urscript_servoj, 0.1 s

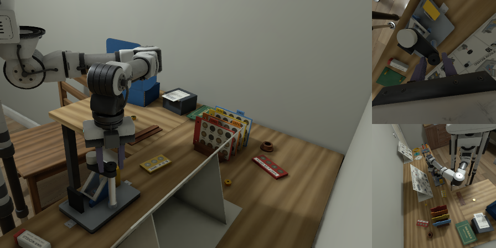R joints 4 92 78 124 82 99 146, 399 -357 153, 1 0 -100, 100 -9 1, 37. Torso joints 617. Base. Camera 271 -954 606, 42 77 -48, 89 -44 9
servoj([0.0710, 1.6058, 1.3640, 2.1718, 1.4286, 1.7248, 2.5447])
rq_move(170)
set_torso([0.617])
set_base([0.000, 0.000, 0.0000])

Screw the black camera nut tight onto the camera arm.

servoj([0.0664, 1.6350, 1.3796, 2.1700, 1.4118, 1.6970, 2.1308])
set_base([0.000, 0.000, -0.0001])
